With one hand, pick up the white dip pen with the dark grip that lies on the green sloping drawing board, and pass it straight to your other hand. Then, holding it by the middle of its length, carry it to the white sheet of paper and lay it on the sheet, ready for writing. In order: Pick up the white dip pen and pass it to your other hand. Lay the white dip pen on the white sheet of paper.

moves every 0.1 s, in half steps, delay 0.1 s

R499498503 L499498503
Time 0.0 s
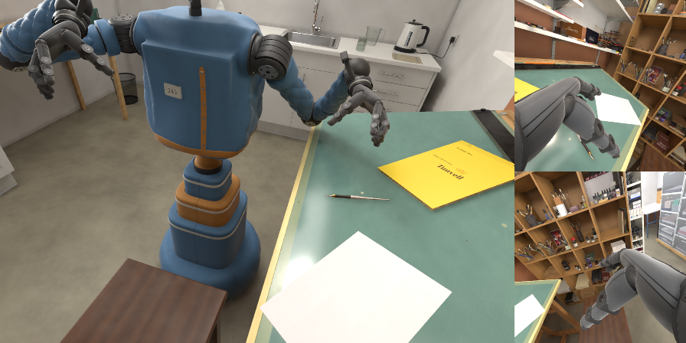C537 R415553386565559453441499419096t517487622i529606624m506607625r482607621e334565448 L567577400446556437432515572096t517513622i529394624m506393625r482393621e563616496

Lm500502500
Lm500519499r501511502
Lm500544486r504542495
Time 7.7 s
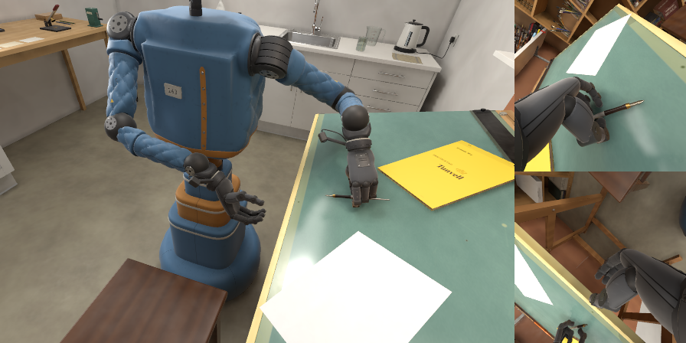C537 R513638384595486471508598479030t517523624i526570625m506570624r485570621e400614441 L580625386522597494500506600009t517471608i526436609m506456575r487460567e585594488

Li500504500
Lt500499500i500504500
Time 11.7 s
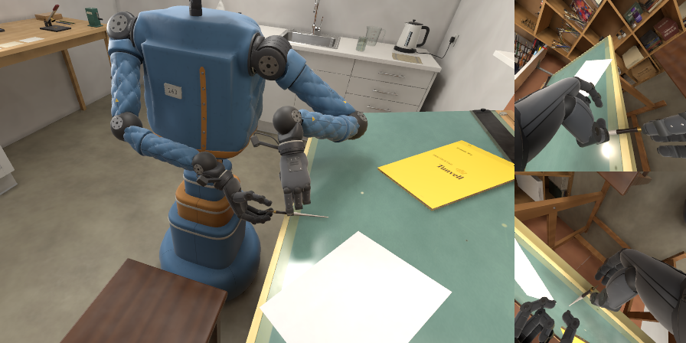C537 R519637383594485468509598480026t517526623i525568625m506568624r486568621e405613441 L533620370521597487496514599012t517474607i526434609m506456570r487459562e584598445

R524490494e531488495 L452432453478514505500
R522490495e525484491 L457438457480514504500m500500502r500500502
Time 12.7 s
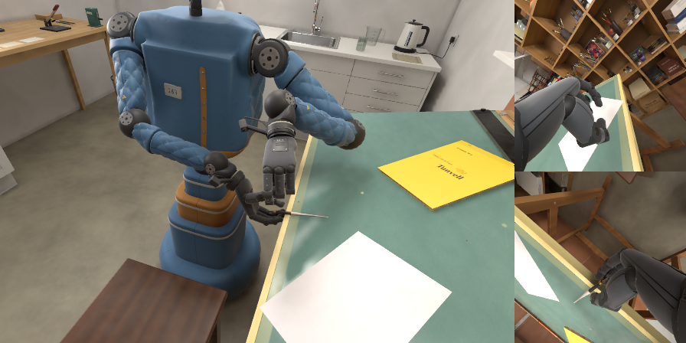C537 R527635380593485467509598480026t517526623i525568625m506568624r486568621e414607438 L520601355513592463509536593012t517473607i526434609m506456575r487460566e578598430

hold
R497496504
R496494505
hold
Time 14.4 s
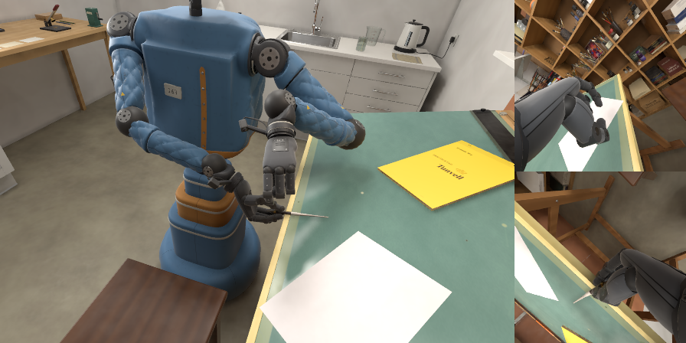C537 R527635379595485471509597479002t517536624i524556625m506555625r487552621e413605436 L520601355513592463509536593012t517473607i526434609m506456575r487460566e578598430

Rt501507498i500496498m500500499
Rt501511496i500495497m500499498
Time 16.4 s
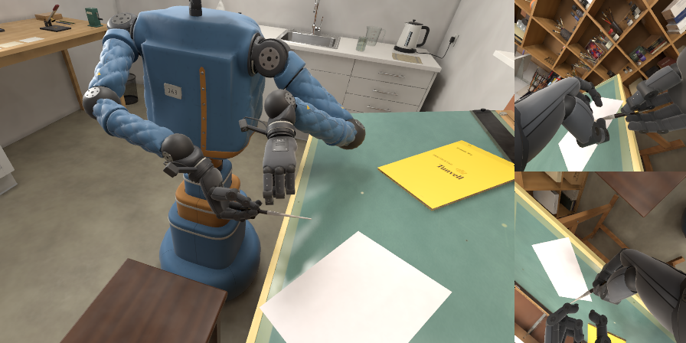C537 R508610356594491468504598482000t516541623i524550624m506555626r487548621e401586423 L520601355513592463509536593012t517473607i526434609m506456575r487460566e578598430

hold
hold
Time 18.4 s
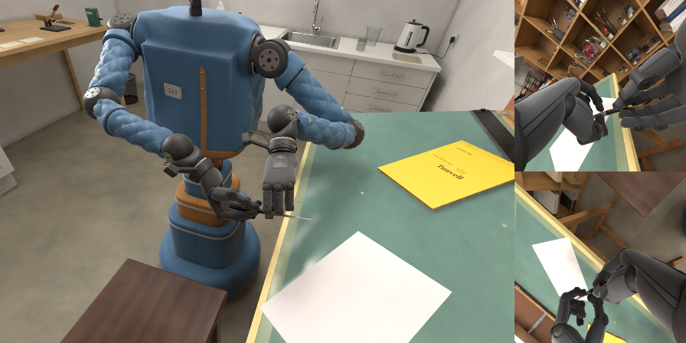C537 R508610356594491468504598482000t516541623i524550623m506555626r487547621e401586424 L520608351512592464513535593000t517466607i525445609m506456575r487460567e578599433

Lt500500499i500501499
Lt501497498i500503497m500500499r500500499
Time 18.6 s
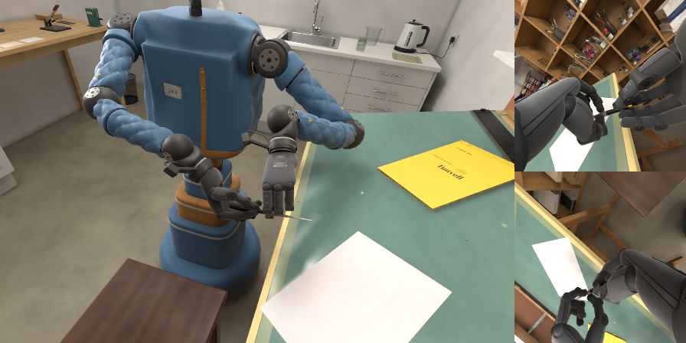C537 R508610356594491468504598482000t516541623i524550623m506555626r487547621e401586424 L520608351512592464513535593000t517465608i524447610m506456575r487460567e578599433

Lt501495497i500505496m500500497r500500497
Lt501494497
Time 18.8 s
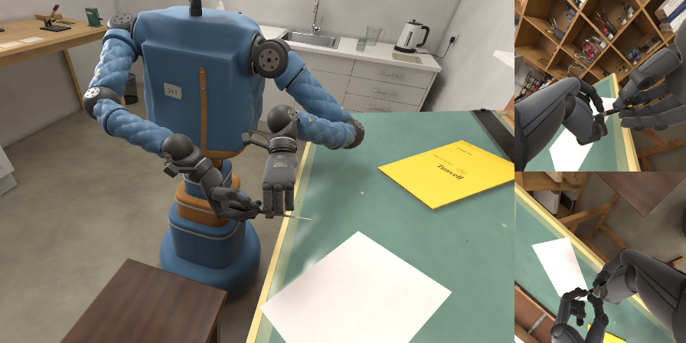C537 R508610356594491468504598482000t516541622i524550623m506555625r487547621e401586424 L520608351512592464513535593000t517465608i524447609m506456574r487460566e578599433

Lt501493497i499506497m500500497r500500497
Lm500500497r500500497
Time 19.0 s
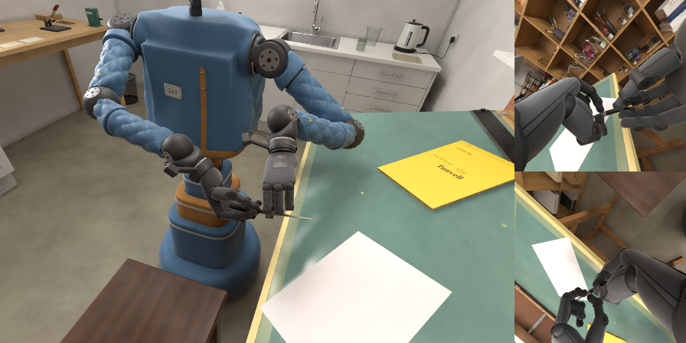C537 R508610356594491468504598482000t516541622i524550623m506555625r487547621e401586424 L520608351512592464513535593000t517465607i524447609m506456572r487460564e578599433

Rt501501499i500504501m500501499r499508501 Lm500500497r500500497
R497498504t501485501i502518502m500513500r498522501 Lm500500497r500500497
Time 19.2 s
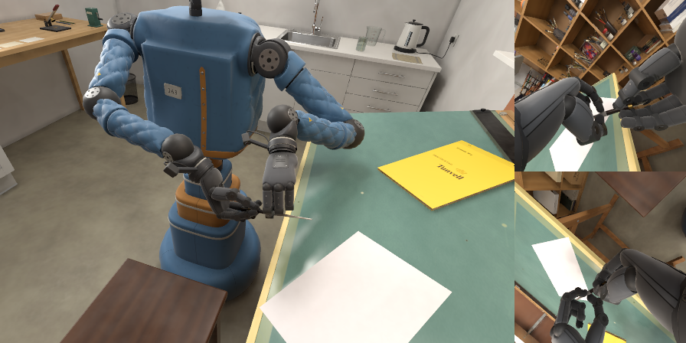C537 R508610356594491468504598482000t516541622i524550623m506555625r487547621e401586424 L520608351512592464513535593000t517465608i524447609m506456570r487460562e578599433

R496498505t501475502i503529502m500527501r497532501
R492500506t500475501i502524501m500522500r498521500 Lm500500497r500499497
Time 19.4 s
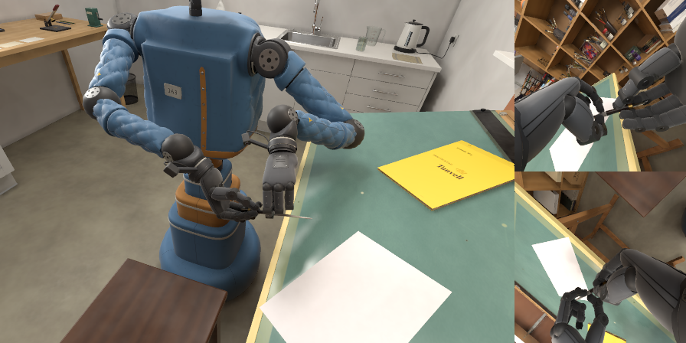C537 R508610356594490468504598482002t517538622i524554624m506560625r487556622e401586424 L520608351512592464513535593000t517465608i524447609m506456569r487460560e578599433

R479502511i502516499m500512498r499508498
R462506518i501506499m500502498r500504498 Lm500500497
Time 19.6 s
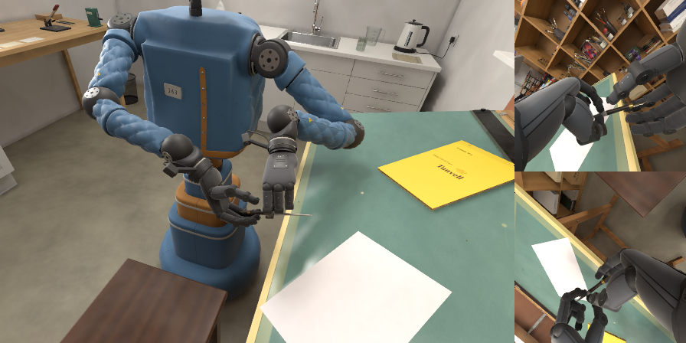C537 R507610356594491468504598482040t517520624i526575626m506578626r485576623e401586424 L520608351512592464513535593000t517465607i524447609m506456567r487459559e578599433

R445510525i500502500 Lm500499498r500499499
R433512531e425510508 L501496502
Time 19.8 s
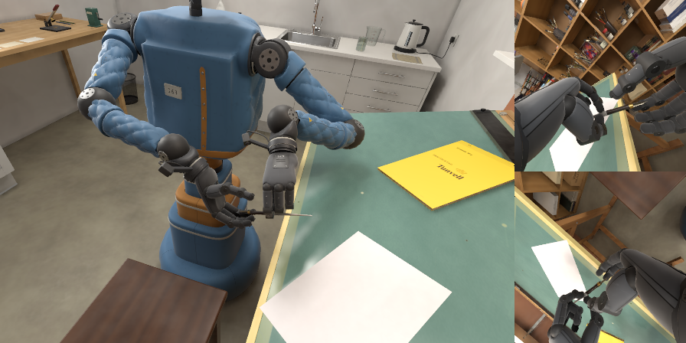C537 R504611358594491468504598482049t517514623i527580625m506581624r485577621e396587424 L520608351512592464513535593000t517465607i524447609m506456565r487459558e578599433

R420508538 L509498491504498498500
R414502539 L520500478505496497500
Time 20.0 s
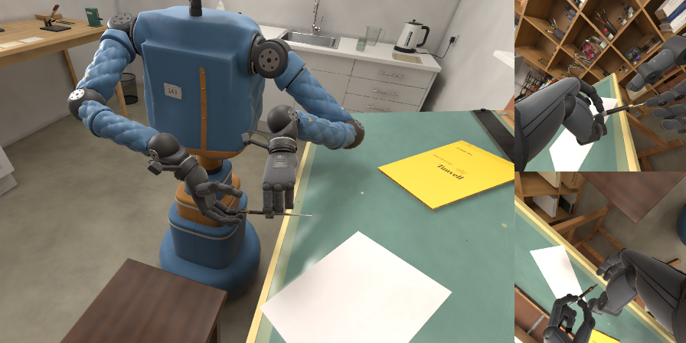C537 R496613361594491468504598482050t517514623i527580625m506580624r484580621e388589425 L520608351512592464513535593000t517465607i524447609m506455564r487458557e578599433

R419496536 L530500463508494498500
R431490532 L540500452512494496500
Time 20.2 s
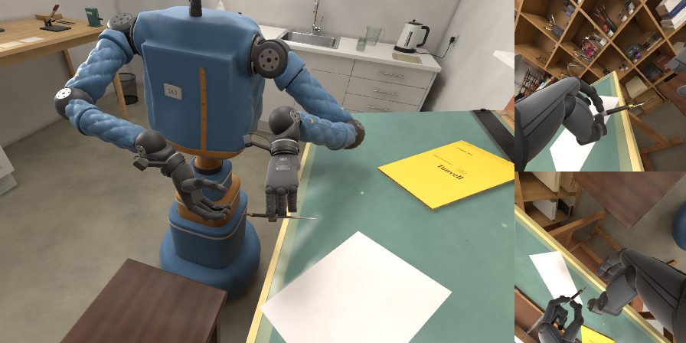C537 R487614364594491468504598482050t517513623i527580625m506580624r484580621e377590427 L522609348514593466512532594000t517465607i524447609m506455564r487458557e578599432

R446490526 L551502439514494497500
R459492522 L558502431516492496500
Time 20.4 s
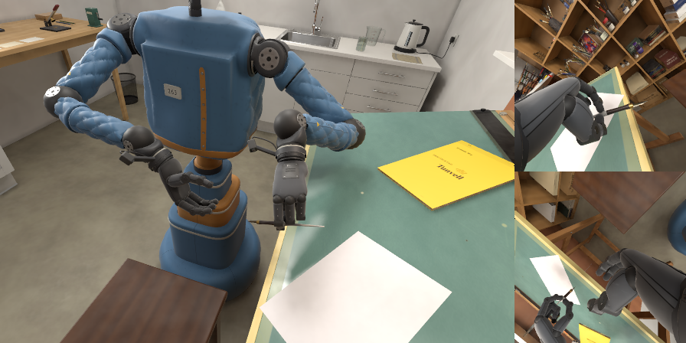C537 R479613368594491468504598482050t517513623i527580625m506580624r484580621e369590430 L527609343516594470511528595000t517465607i524447609m506455564r487458557e578597429

R478494514 L563504426518490495500
R492496506 L564506425518490495500
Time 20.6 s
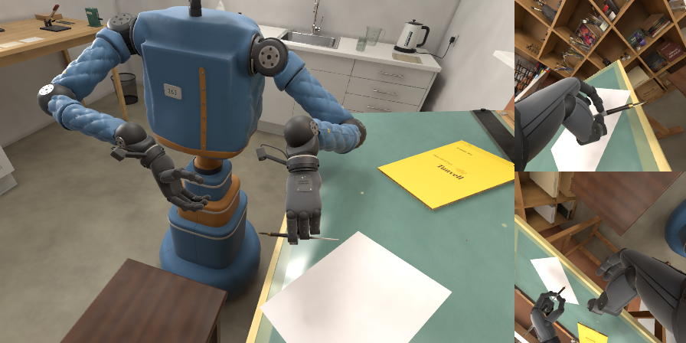C537 R475612370594491468504598482050t517513623i527580625m506580624r484580621e365590432 L534610335518596477508522597000t517465607i524447609m506455564r487458557e576595425

L566510429515490494500
L565516434513492495500
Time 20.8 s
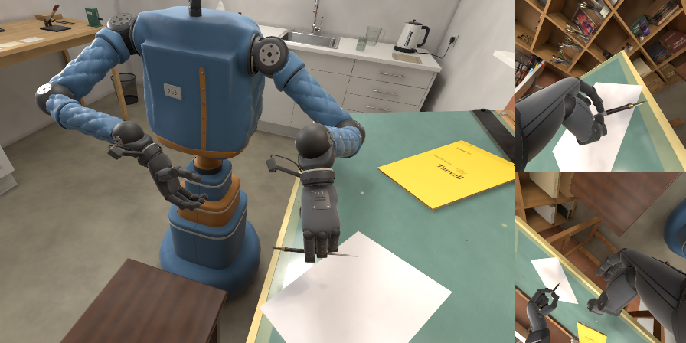C537 R474612370594491468504598482050t517513623i527580625m506580624r484580621e364590432 L541611327520597485505514599000t517465607i524447609m506455564r487458557e573594420

L560526450510494497500
L553532467
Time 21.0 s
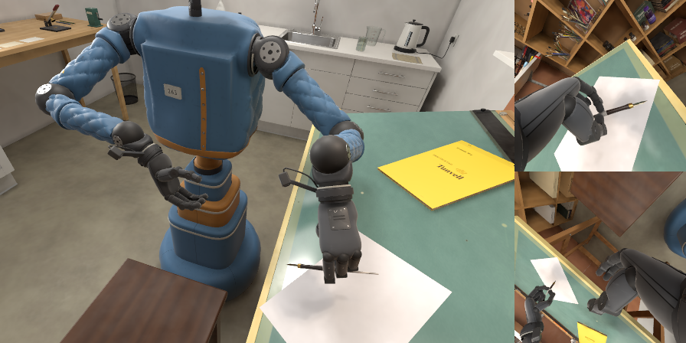C537 R474612370594491468504598482050t517513623i527580625m506580624r484580621e364590432 L548613319522597491502509600000t517465607i524447609m506455564r487458557e570593415

L543532484
L532526492499500498500
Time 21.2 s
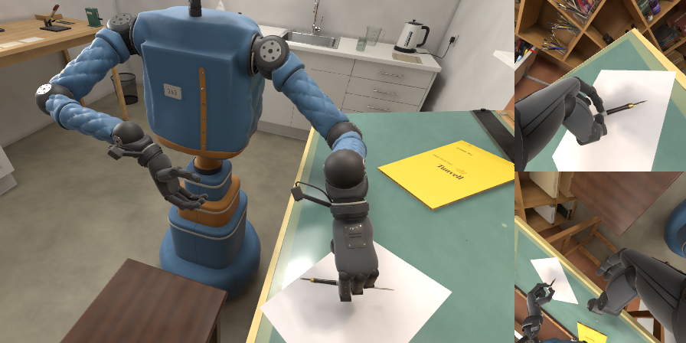C537 R474612370594491468504598482050t517513623i527580625m506580624r484580621e364590432 L555617315522597494500506600000t517465607i524447609m506455564r487458557e569592414

L515514499
hold
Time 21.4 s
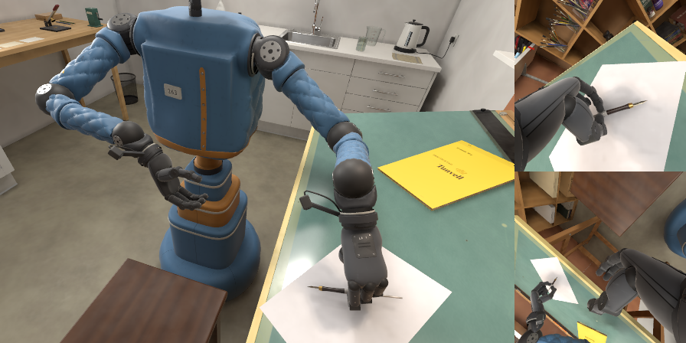C537 R474612370594491468504598482050t517513623i527580625m506580624r484580621e364590432 L559620314522597494500506600000t517465607i524447609m506455564r487458557e569593414

hold
hold
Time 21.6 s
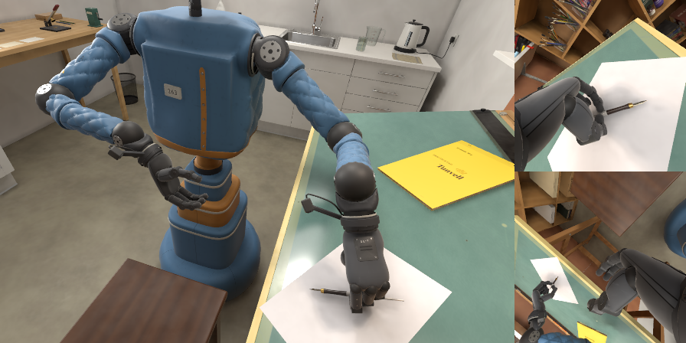C537 R474612370594491468504598482050t517513623i527580625m506580624r484580621e364590432 L559621314523597494500506600000t517465607i524447609m506455564r487458557e569593414

L501502502501500502500
L504510500502502504500
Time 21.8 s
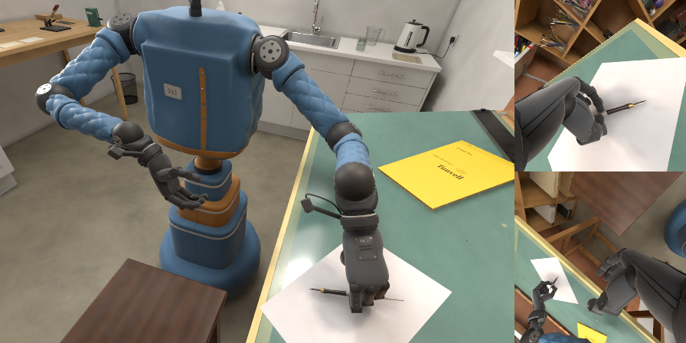C537 R474612370594490468504598482050t517513623i527580625m506580624r484580621e364590432 L559621314523597494500507600000t517465607i524447609m506455564r487458557e569593415

L503512501501502506500
L501510502
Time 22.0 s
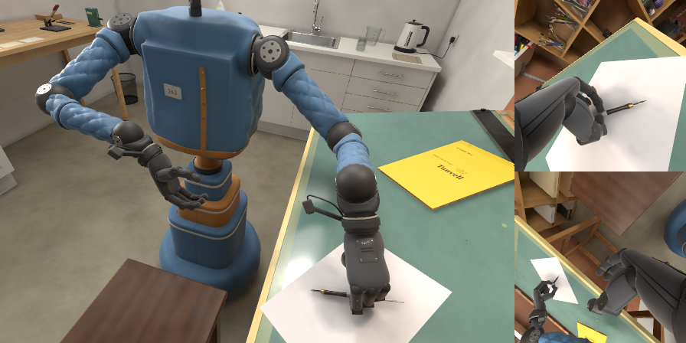C537 R474612370594491468504598482050t517513623i527580625m506580624r484580621e364590432 L559622314521597494501506600000t517465607i524447609m506455564r487458557e569593414

L501502502501500502500
hold
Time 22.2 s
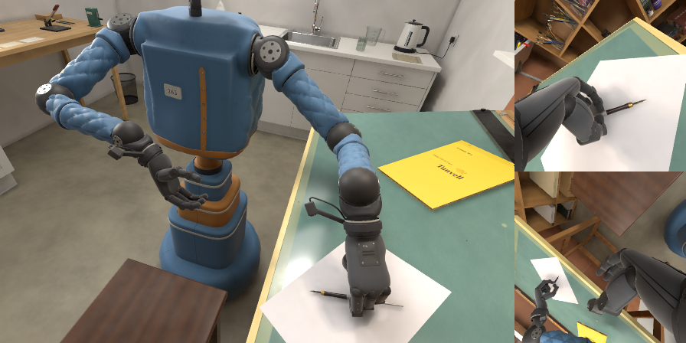C537 R474612370594491468504598482050t517513623i527580625m506580624r484580621e364590432 L560624314519598494501505600000t517465607i524447609m506455564r487458557e569594415

hold
hold
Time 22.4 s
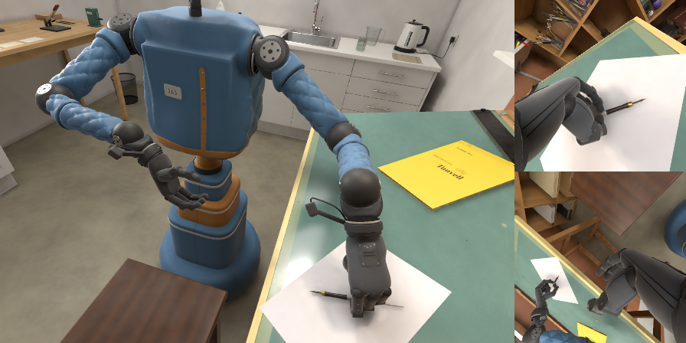C537 R474612370594491468504598482050t517513623i527580625m506580624r484580621e364590432 L560624314519598495501505600000t517465607i524447609m506455564r487458557e569593414

Lt502496498i500505497r500499499
L497496504t501499499i500502499r500499500
L497494504t500501500i500499500r500501500
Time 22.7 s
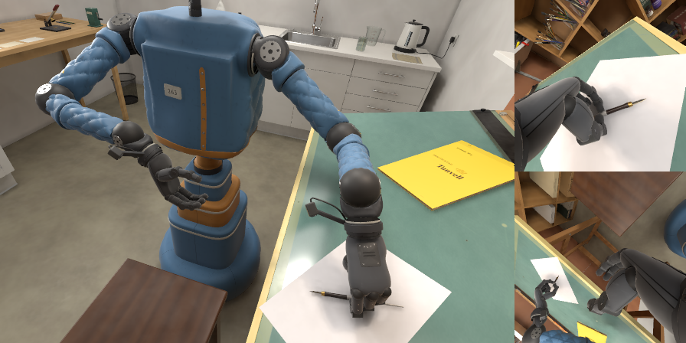C537 R474612370594491468504598482050t517513623i527580625m506580624r484580621e364590432 L560624314519598495501505600000t517465607i524447609m506455564r486458557e569593414

L497492504t500501500i500498500r500501501
L496482505t500502500i500497500
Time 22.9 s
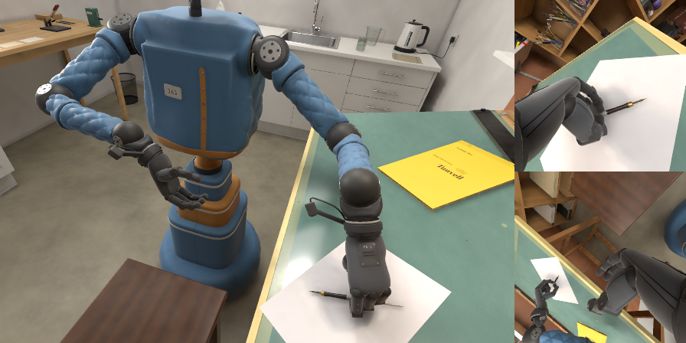C537 R474612370594491468504598482050t517513623i527580625m506580624r484580621e364590432 L560624314519598495501505600000t517465607i524447609m506455564r486457557e569593414

L493470504498500501500t500504500i501495500m500500502r500500502
L488456507t500509500i501489500m500501505r500501505
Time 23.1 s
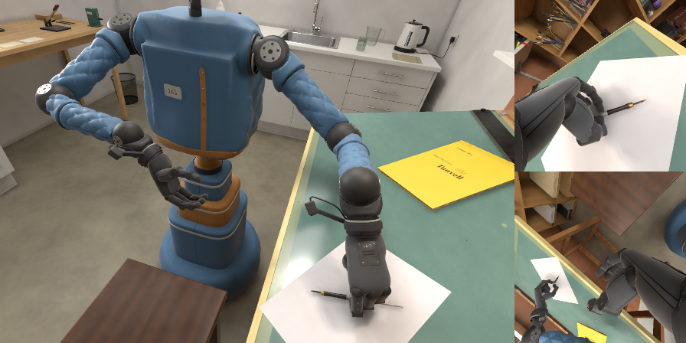C537 R474612370594491468504598482050t517513623i527580625m506580624r484580621e364590432 L559623314519598495501505600000t517466607i525445609m506455564r487458557e569593414

L482444509496502502500t500512501i501485500m500500506r500502506
L473434517488504504500t500516502i502483500m500500506r500501506
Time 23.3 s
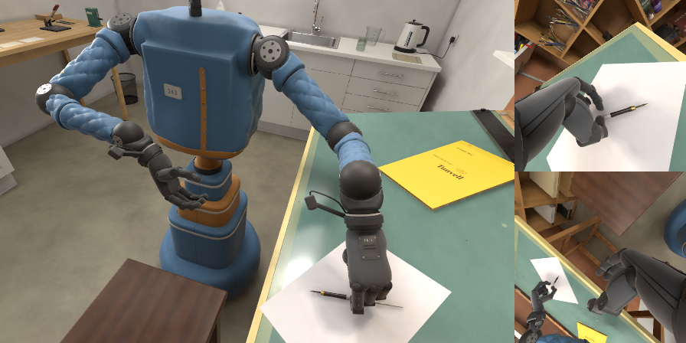C537 R474612370594491468504598482050t517513623i527580625m506580624r484580621e364590432 L558619314519598494501506600006t517470607i525440609m506456566r487459559e569592414

L463432524482504505500t500510501i501488500m500500505r500500504
L460438528478504505500t500505500m500501504r500500503e523494522
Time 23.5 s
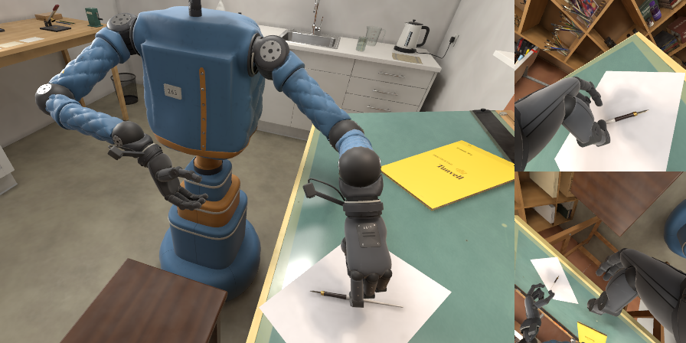C537 R474612370594490468504598482050t517513623i527580625m506580624r484580621e364590432 L556612315517598490502510600020t517479608i526429609m506456570r487460564e571591415

L462444527479506507500t500501499
L468456521483506507500
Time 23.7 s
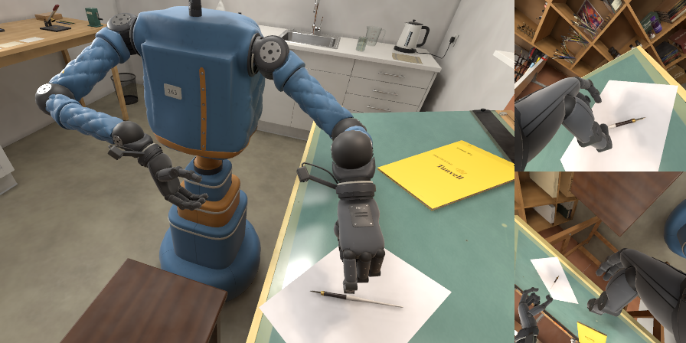C537 R474612370594490468504598482050t517513623i527580625m506580624r484580621e364590432 L551605318516597482504518598028t517484609i527424609m506456573r487460566e573590417

L476468515487504505500m500500501
L485482510
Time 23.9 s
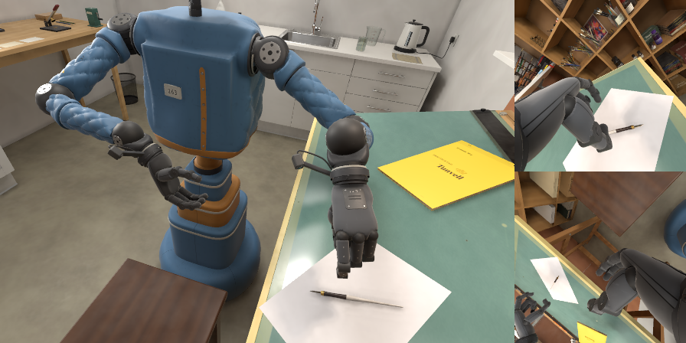C537 R474612370594490468504598482050t517513623i527580625m506580624r484580621e364590432 L548600319513596475505525597028t517484608i527423609m506457574r487460566e575590420

hold
hold
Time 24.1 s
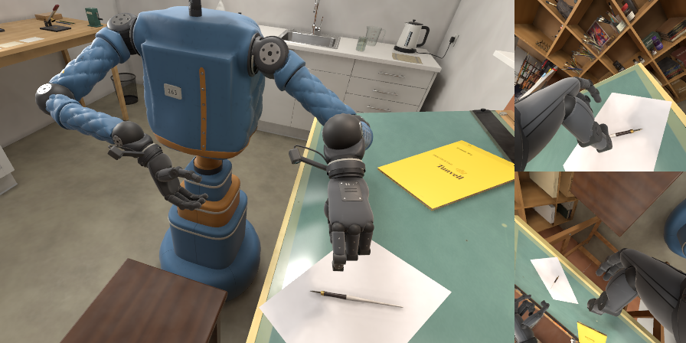C537 R474612370594491468504598482050t517513623i527580625m506580624r484580621e364590432 L546598320512595472506528596028t517484608i527423609m506457575r487460566e576590420

L499496503
hold
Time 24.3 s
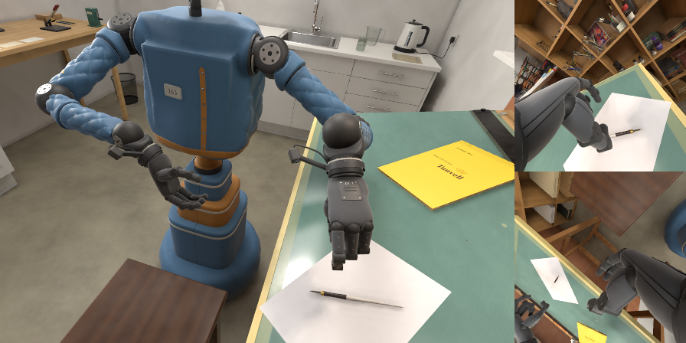C537 R474612370594491468504598482050t517513623i527580625m506580624r484580621e364590432 L546598320511595472506528596028t517484608i527423609m506457575r487460566e576590420

hold
hold
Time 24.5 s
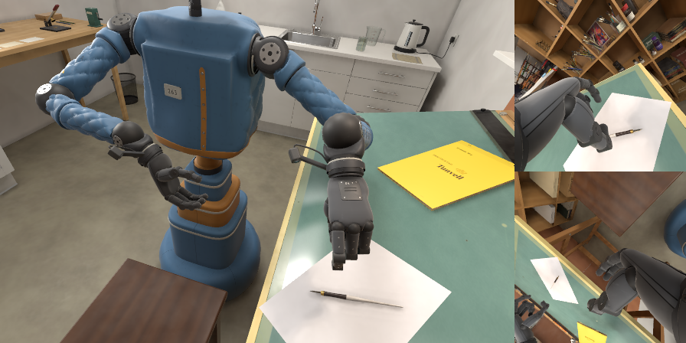C537 R474612370594491468504598482050t517513623i527580625m506580624r484580621e364590432 L546598320511595472506528596028t517484608i527423609m506457575r487460566e576590420

hold
hold
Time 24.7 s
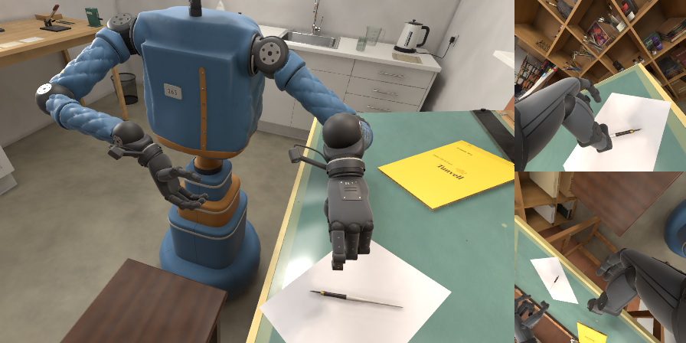C537 R474612370594491468504598482050t517513623i527580625m506580624r484580621e364590432 L546598320511595472506527596028t517484608i527423609m506457575r487460566e576590420

hold
hold
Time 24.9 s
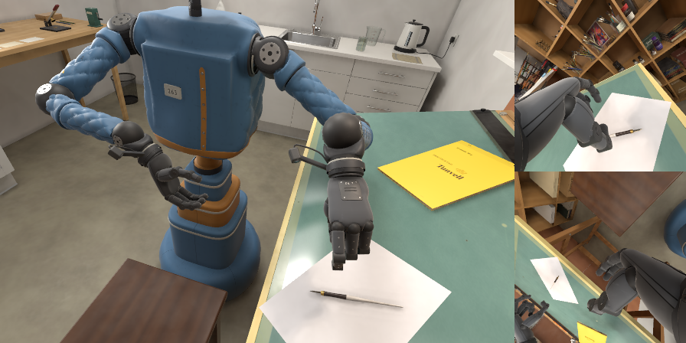C537 R474612370594491468504598482050t517513623i527580625m506580624r484580621e364590432 L546598320511595472506527596028t517484608i527423609m506457575r487460566e576590420

done
